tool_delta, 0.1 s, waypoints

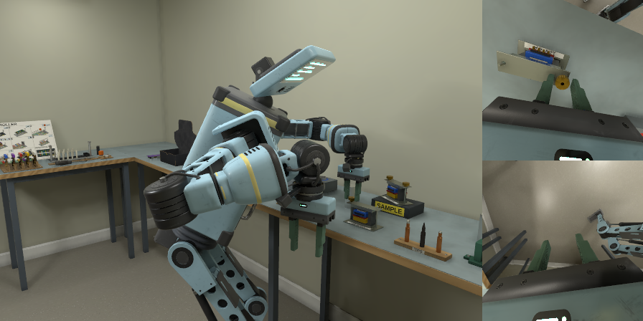R 144 371 812, 0 100 0, -83 0 55, 49. L 424 444 1428, 0 100 0, -68 -1 74, 33. Base. Camera 541, 0 20 98, 100 1 0

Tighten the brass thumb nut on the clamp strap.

R500500500 L499500499500500421500 B500500500
